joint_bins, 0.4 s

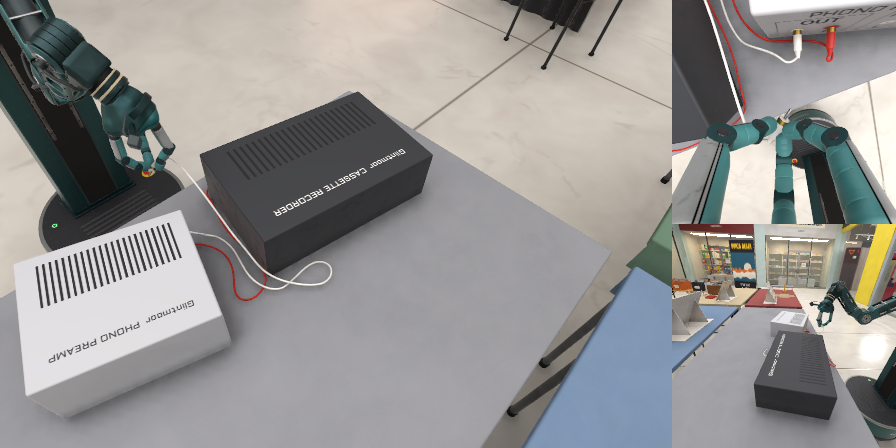R joints 9 48 89 28 -102 149, 626 -31 951, 5 0 -100, -81 -59 -4, 4, tips 0 -17 152, 6 4 149, -6 3 149. Torso joints 575. Base. Camera 1280 -258 1563, -38 48 -79, 74 68 6

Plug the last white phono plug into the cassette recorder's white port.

128 128 126 128 129 128 56 128 128 128 128 128 128 128 128 128 128 128 128 128
